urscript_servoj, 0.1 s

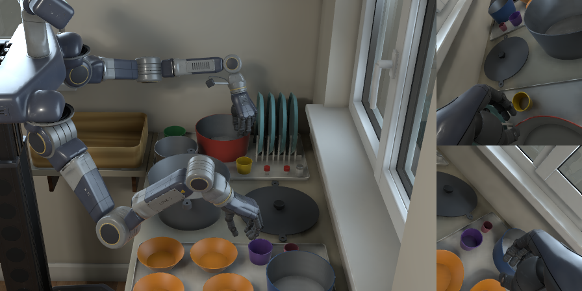R joints 38 50 -15 81 32 -95 -22, 572 -380 192, 0 0 -100, 99 17 0, 18, tips 15 30 124, 21 63 126, 4 63 125, -12 64 122, -28 66 109. L joints 31 76 -65 43 85 -81 -59, 633 248 139, -7 15 -99, -42 89 17, 17, tips 15 -31 124, 23 -63 125, 6 -63 125, -10 -40 66, -21 -39 59. Torso joints 586. Base. Camera 402 -1628 1206, 7 85 -51, 100 -8 1
servoj([0.6669, 0.8682, -0.2670, 1.4138, 0.5550, -1.6560, -0.3837]) # right
rq_move(208) # right
set_thumb([0.015, 0.030, 0.124]) # right
set_index([0.021, 0.063, 0.126]) # right
set_middle([0.004, 0.063, 0.125]) # right
set_ring([-0.012, 0.064, 0.122]) # right
set_little([-0.028, 0.066, 0.109]) # right
servoj([0.5487, 1.3233, -1.1316, 0.7441, 1.4858, -1.4172, -1.0319]) # left
rq_move(209) # left
set_thumb([0.015, -0.031, 0.124]) # left
set_index([0.023, -0.063, 0.125]) # left
set_middle([0.006, -0.063, 0.125]) # left
set_ring([-0.010, -0.040, 0.066]) # left
set_little([-0.021, -0.039, 0.059]) # left
set_torso([0.586])
set_base([0.000, 0.000, 0.0000])

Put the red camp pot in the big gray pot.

rq_move(207) # right
servoj([0.5542, 1.3203, -1.1693, 0.7452, 1.5127, -1.3919, -1.0351]) # left
rq_move(208) # left
set_middle([0.006, -0.063, 0.126]) # left
set_ring([-0.011, -0.040, 0.066]) # left
